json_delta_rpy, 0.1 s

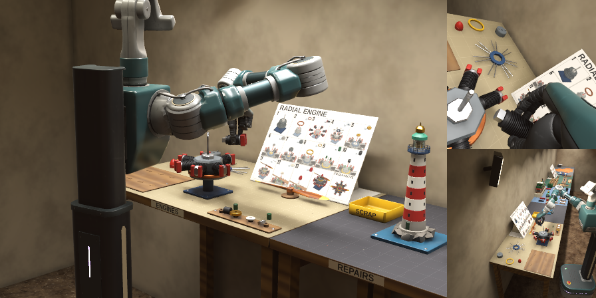R 503 -63 988, 0 -1 -100, 96 28 -1, 28, tips 15 24 124, 24 67 126, 6 68 125, -10 43 56, -22 42 51. Base. Camera -1358 -1100 1433, 84 49 -22, 50 -86 0

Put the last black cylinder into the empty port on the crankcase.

{"arm": {"position": {"x": 1.6, "y": -1.6, "z": -16.6}, "rotation": {"roll": -0.1, "pitch": 0.1, "yaw": 1.6}, "grip": 0.14}}
